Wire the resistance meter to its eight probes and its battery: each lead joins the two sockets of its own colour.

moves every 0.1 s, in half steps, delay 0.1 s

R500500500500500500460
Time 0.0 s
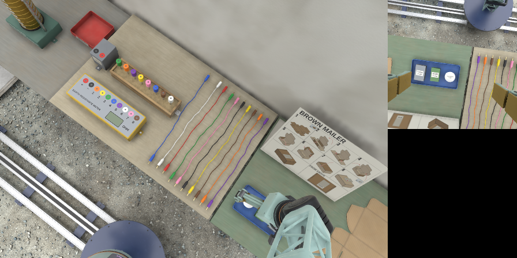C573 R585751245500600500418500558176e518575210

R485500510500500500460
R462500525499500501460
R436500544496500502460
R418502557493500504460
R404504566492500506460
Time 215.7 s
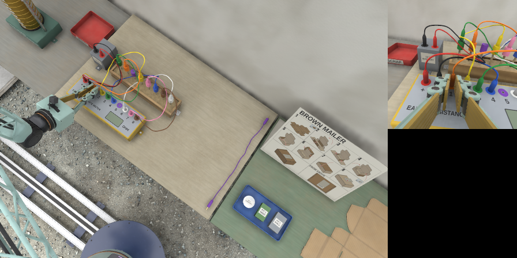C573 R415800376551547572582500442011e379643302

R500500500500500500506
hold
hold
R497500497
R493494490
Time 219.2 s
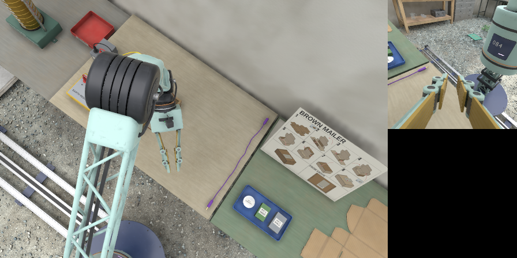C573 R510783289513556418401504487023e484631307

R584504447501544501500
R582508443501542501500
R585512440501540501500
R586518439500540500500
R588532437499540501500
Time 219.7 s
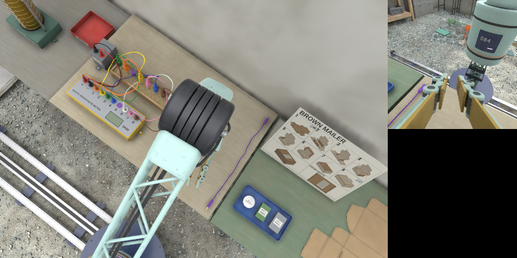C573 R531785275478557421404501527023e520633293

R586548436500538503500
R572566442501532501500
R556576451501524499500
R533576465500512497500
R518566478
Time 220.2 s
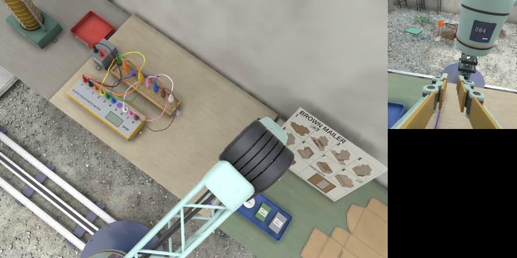C573 R551798260452557433418499557024e551646277

R505540491
hold
hold
hold
R500500500
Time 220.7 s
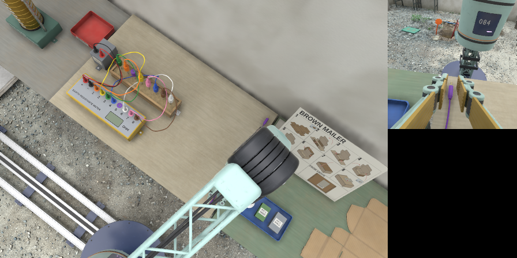C573 R553807257452557433419500558023e556653277

R500506500
R499520501503496500500
R499534501
R499538501
R501534499
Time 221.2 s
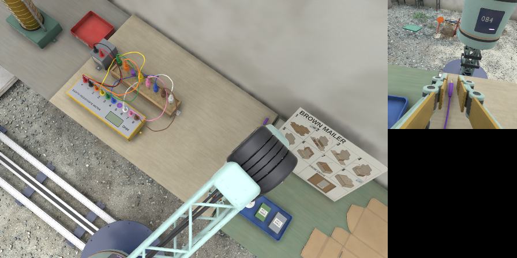C573 R553810257454558433418500557024e555655278

R500522500
R500512500
hold
hold
R500500500500500500476
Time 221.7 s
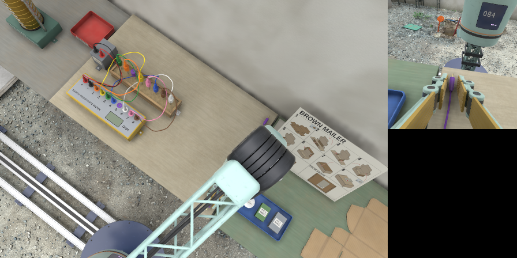C573 R553816257454558433417500556024e557660279

hold
hold
hold
hold
hold
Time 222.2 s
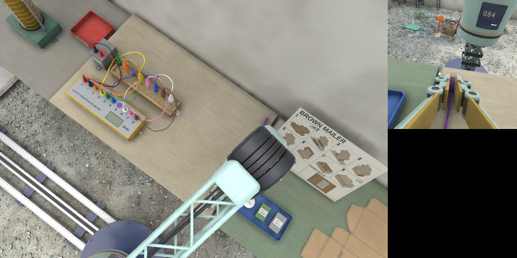C573 R553816257454558433417500556011e557660279

hold
hold
R503470503
R504438510501500499500
R503408523507500496500
R501398537508500494500
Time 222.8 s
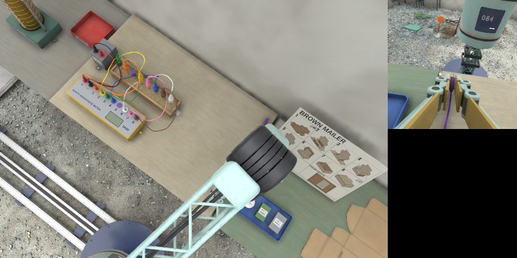C573 R554808258454559433417500556010e555655278

R497396561510500493500
R495400581513500493500
R492404592514500491500
R491408596518502490500
R489414601520502488500
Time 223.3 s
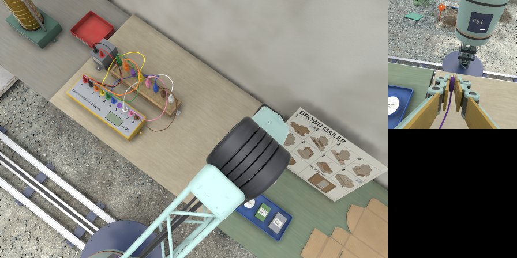C573 R553782276461571441417501556010e540629274

R489416601522502488500
R487422604524502487500
R485426605525502485500
R481434609527502484500
R481440612527502484500
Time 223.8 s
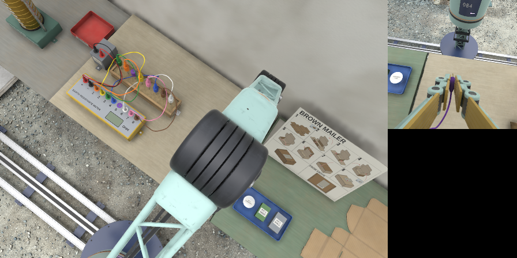C573 R550761303471585456417501556010e523611271

R478448615529502484500
R477456616529502484500
R474466617531500482500
R473472618532500481500
R471478617532500481500
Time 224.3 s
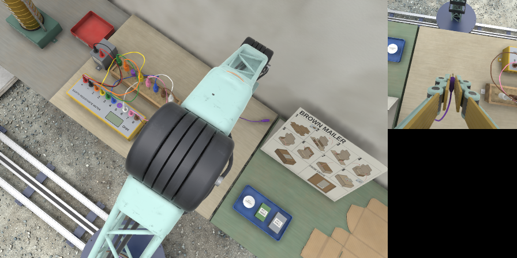C573 R544749332486596477417501556010e507600270

R470482618532502481500
R463486617532502481500
R456490615532500481500
R446490611532500481500
R434490609532500481500
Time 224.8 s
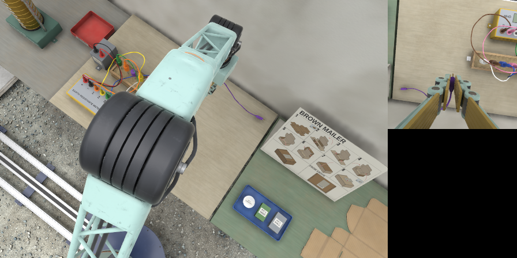C573 R535745362502600501418501557010e494595271

R421492602532500481500
R413496594531498482500
R403500584529498484500
R393502574528500485500
R388502562525500485500
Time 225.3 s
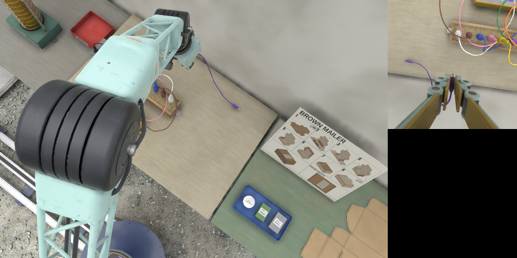C573 R514743386518595524418501558010e476592274

R386506552522500485500
R389512540520498488500
R393516530517498491500
R399518519515498493500
R405524503514500494500
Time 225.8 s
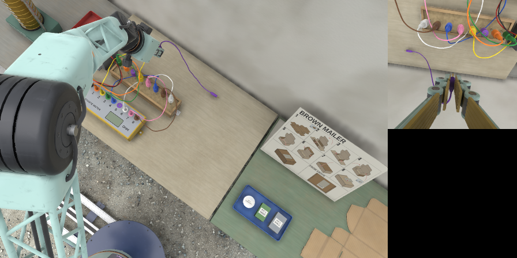C573 R486745397529587540418501558010e457591277

R409530491511500494500
R413540478510500496500
R413556466506500497500
R423574465
R440594470
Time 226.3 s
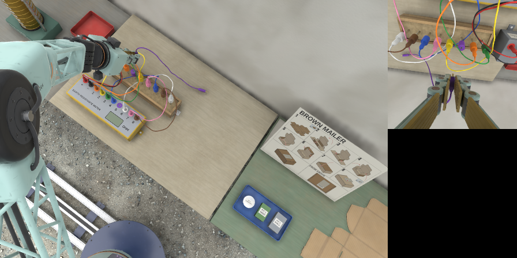C573 R463756393533582547418500558010e441593280

R463600481499500501500
R480594489
R497566503
R513538515
R529514528
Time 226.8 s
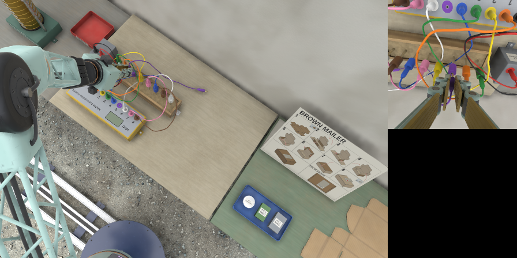C573 R456777391534582547419501558010e434605291

R536502537
R530510535
R516522521
R502510504
R493484493
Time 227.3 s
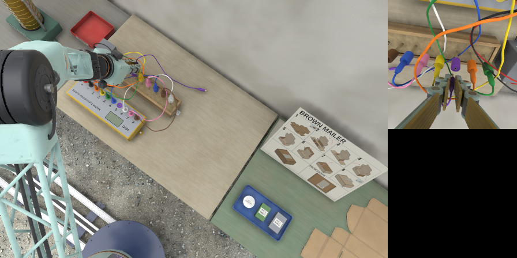C573 R462781397533582546419500558010e439610296

R483470481
R475482471
R478498474
R488500486
hold
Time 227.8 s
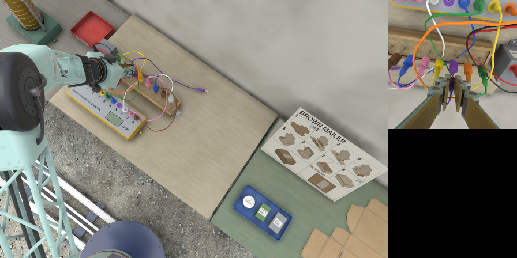C573 R458777392533581548418500558010e436606293

R500502500
hold
hold
hold
R500506500
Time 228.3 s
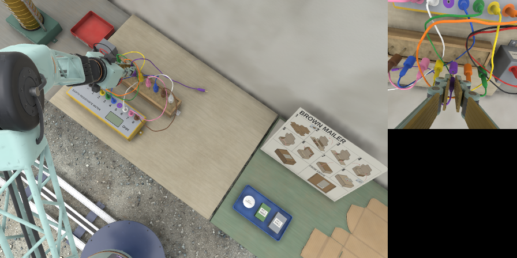C573 R458777392533582547418500558010e436606293

R500512500
R500518500
R500520500
R500524500
R500526500
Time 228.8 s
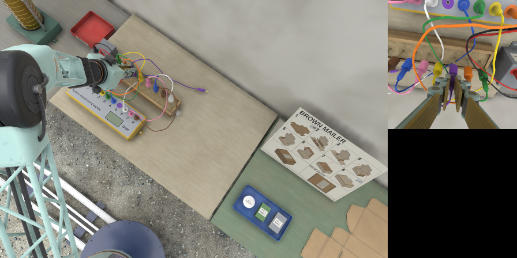C573 R458781392533582547419500558010e435608295

R500528500
R499528499
R500528500
R500522500
R500506500
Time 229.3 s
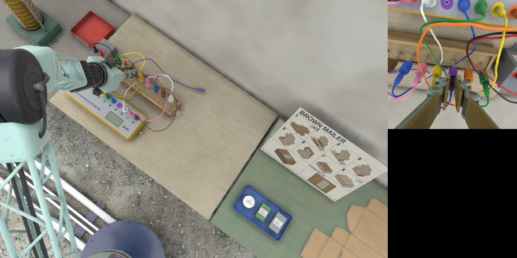C573 R458783392534581548419500558011e434611297

R500498500497498503500
R500496500
hold
hold
R499498499500500500510
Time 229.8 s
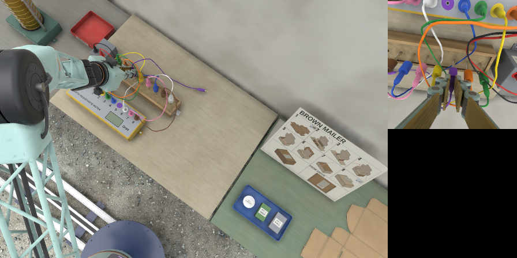C573 R458783392533582547418500557010e436610296

R499500499501500499507
hold
R499498499500500500500
R496490493
R491478486
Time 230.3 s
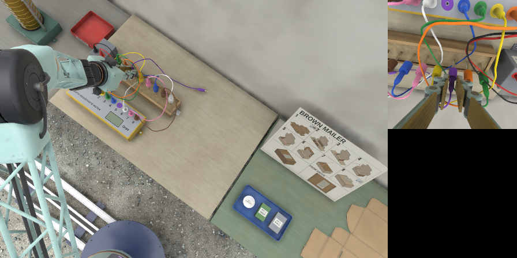C573 R458783392533582547418500558018e435610296

R484460476
R481444471500500500506
R487424465499504501500
R504412465499510501500
R538404475499518501500
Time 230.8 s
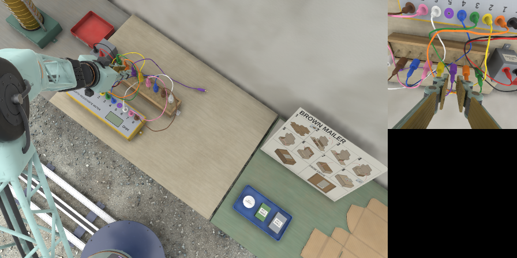C573 R454769385534582547419499559024e433601287

R570410487497524503500
R600432502496528504500
R616456512496532504500
R626482519496536502500
R629496521496538502500
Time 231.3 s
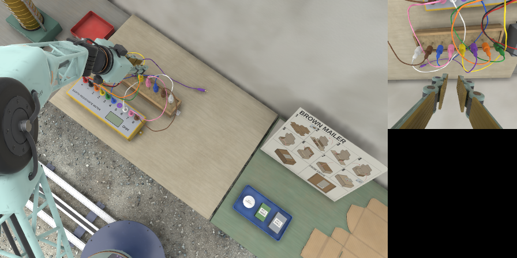C573 R476751384540584537434498575024e443590276

R628510523499538501500
R628518526499540501500
R626526524500540500500
R624536524500540500500
R616554520500538500500
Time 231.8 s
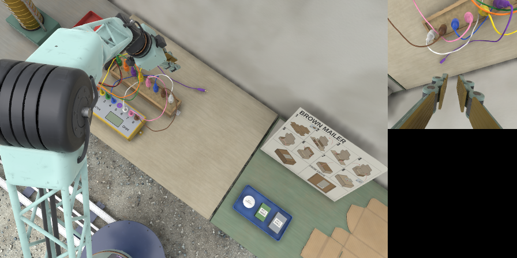C573 R508755389546587519464498593024e458599286

R609570519500536500500
R595590514500534500500
R579602507500534500500
R558616503501530499500
R542622499501526499500
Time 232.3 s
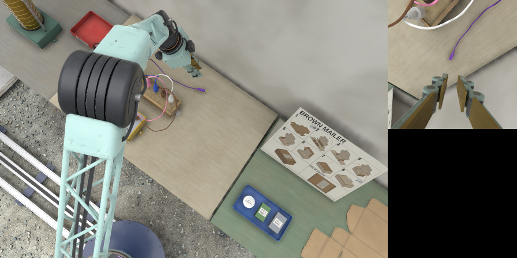C573 R532776392546589502496500600024e473620302

R527622495501520499500
R520614494501514499500
R513592493
R508568494
R504538496
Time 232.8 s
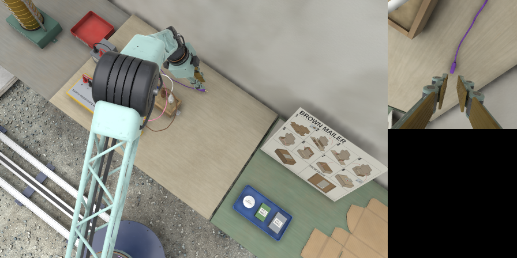C573 R538803391546588495510501600024e480643315

hold
R500500500
R499500501500500500500
hold
R500500500
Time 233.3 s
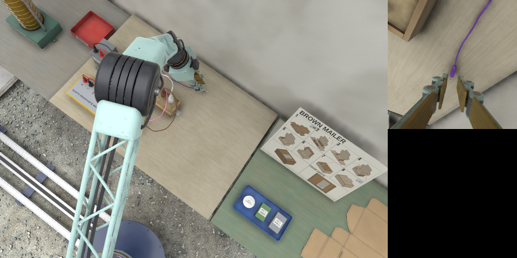C573 R538807391547588496509500600024e480645316

R500502500500502500500
R500514500500512500500
R500528503500522500500
R501536501500518500500
R501534501
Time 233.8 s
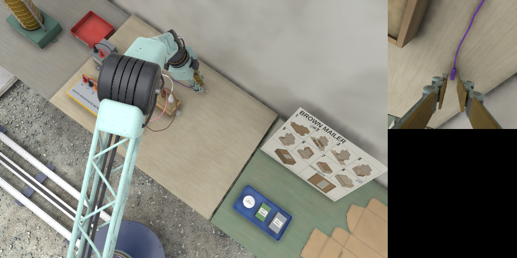C573 R538810391546588491519500598024e481649318

R500526500
R500516500
R500506500
R500502500
hold
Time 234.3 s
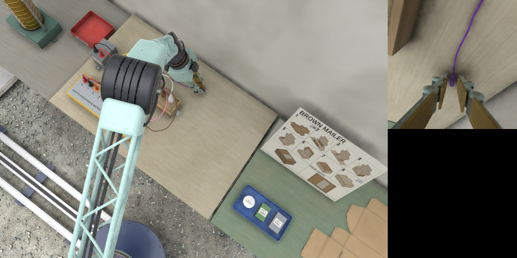C573 R538815391546588490520500598024e481655320

R499500499500500500476
R500500500
hold
hold
hold
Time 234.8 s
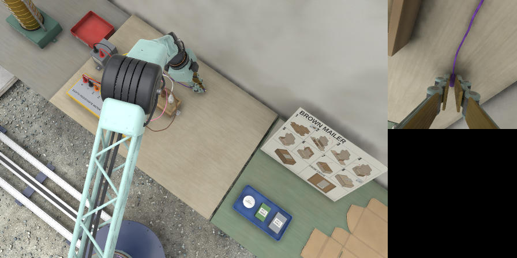C573 R538815391546588490520500598012e481655320

hold
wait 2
R499472499
R496442496
R489412495490492496500
R484404493477482492500
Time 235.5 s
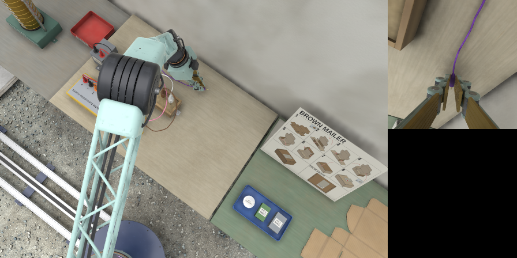C573 R538807391547588491519500598011e480650318

R477396495466474487500
R472388495459468482500
R465386496454462478500
R457390495449458476500
R445394491444454474500
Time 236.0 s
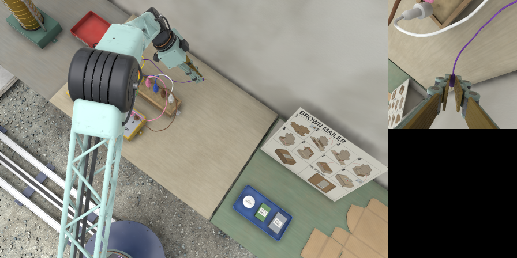C573 R531780389560578481492529595011e469639315

R430402489441452471500
R416418483440450470500
R405434481439448469500
R399446478437448470500
R393456475437448470500
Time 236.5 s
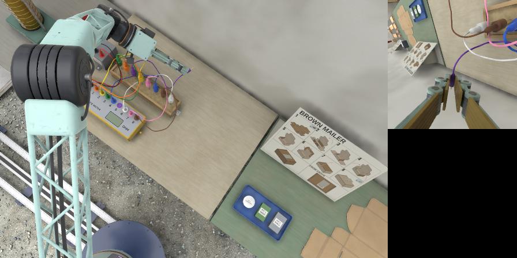C573 R511758386583552482467574559011e446634314

R393468475439448472500
R395476474439448472500
R398480468437450473500
R400482465437450473500
R403484460439448474500
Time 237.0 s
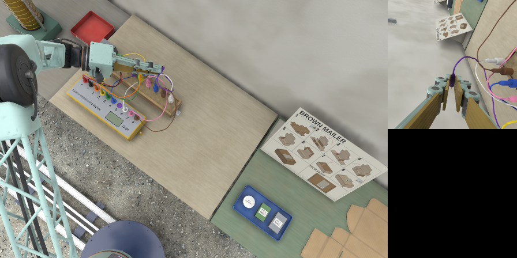C573 R484751379596526506474596495011e420631309

R406488454440448476500
R411494445440450476500
R415498441440452476500
R418504435440452476500
R419508431440452476500
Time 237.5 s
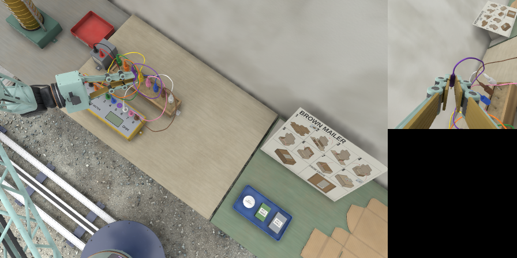C573 R461748366589517542512580441011e400623298

R422516425442452477500
R428524422440452479500
R431538425443454479500
R435552432446458481500
R441572446450462483500
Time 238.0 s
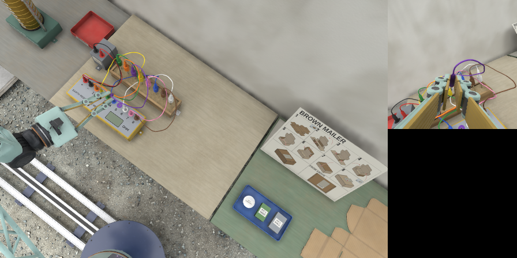C573 R441755347569528567557537427011e387614285

R453590460452464484500
R470608482457466487500
R486616500463470489500
R499622516474480495500
R512614525484490499500
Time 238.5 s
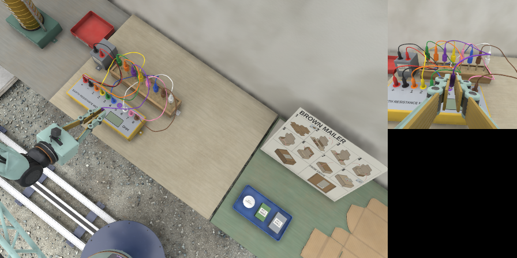C573 R432780341553544573580502440011e380623289

R529582547
R545544566
R548514566
R538504556
R522500532
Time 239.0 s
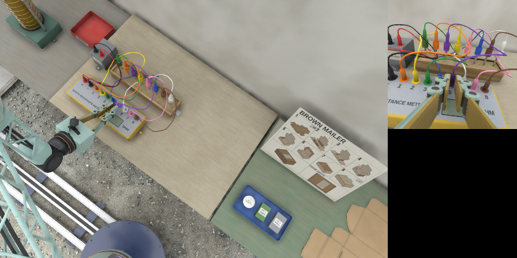C573 R441795354552547571581499442011e390637304

R510498513
hold
hold
R500506500
R499510501
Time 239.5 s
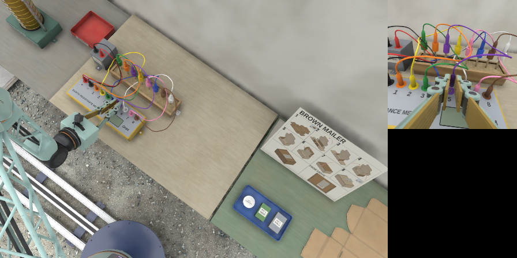C573 R443795356551547572582500442011e396637306

R500518503
R500520500
R500522500
R500524500
R500526500
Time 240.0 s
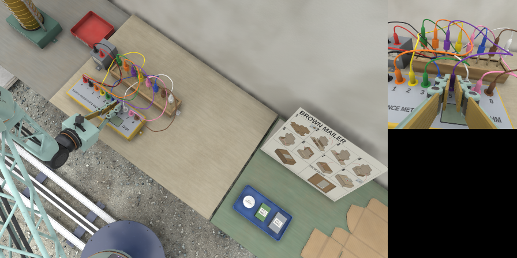C573 R442799357551546572581500442011e394641308

R501524499
R503522500
hold
R501506501
R501498501
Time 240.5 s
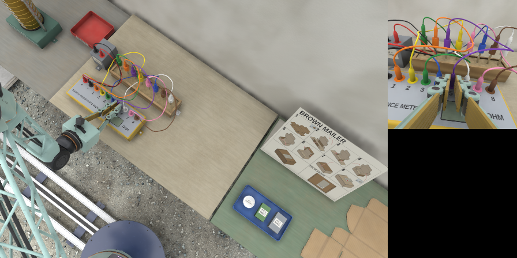C573 R442800356551545573582500442011e393645310

R501496501
hold
hold
R501500501501500499510
R501500501501500499507
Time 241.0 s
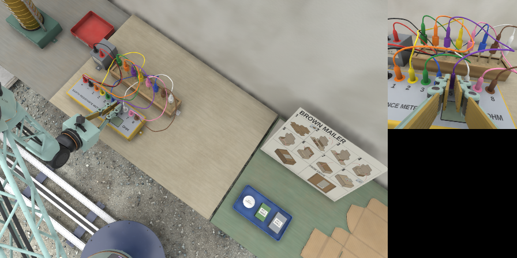C573 R442800356551548572582500442011e395642309

hold
R498500496
R491494489
R484486479
R475476465
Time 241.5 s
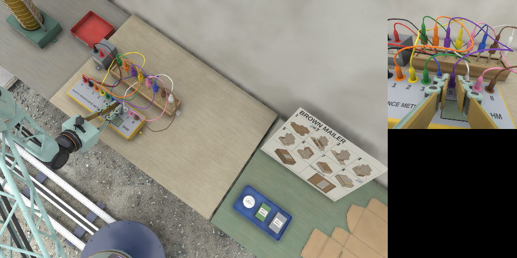C573 R442800355551547572582500442018e394643309

R466470451501500499540
R455472434508500494540
R446478423515500490540
R442482419518502487538
R448482425518502484500
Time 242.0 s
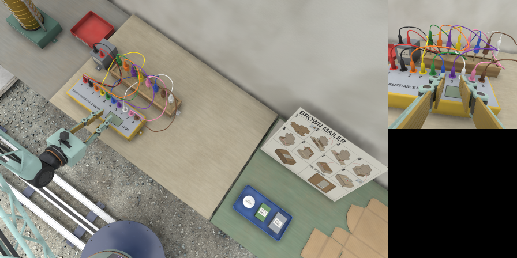C573 R431793340551541576583501444042e377642300

R458484440520502485500
R469490457520502485500
R484496476513504490500
hold
R503500500
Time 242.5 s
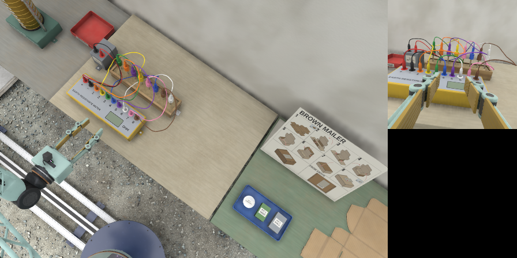C573 R422790328555526579582500443060e352656291

hold
hold
hold
hold
hold
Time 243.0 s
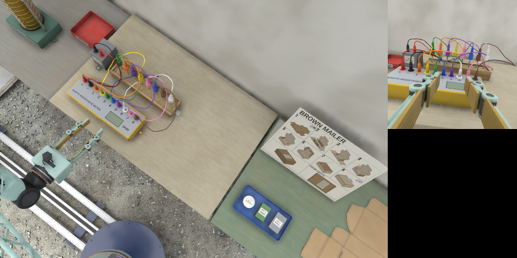C573 R422790328556525579582500442060e351657291

hold
hold
hold
